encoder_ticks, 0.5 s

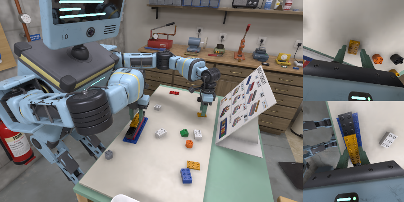R joints 133 10 -95 112 -77 83 3, 365 25 77, 0 0 -100, 99 13 0, 31. L joints 121 32 -91 63 -88 91 -134, 643 270 40, 0 0 -100, -26 97 0, 44. Torso joints 384. Base. Camera 661 -563 571, -30 80 -52, 93 37 3
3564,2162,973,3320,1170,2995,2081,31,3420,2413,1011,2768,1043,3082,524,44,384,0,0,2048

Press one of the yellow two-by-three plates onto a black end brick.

3559,2166,968,3327,1162,2990,2085,0,3405,2414,1009,2770,1036,3066,525,6,384,0,0,2048
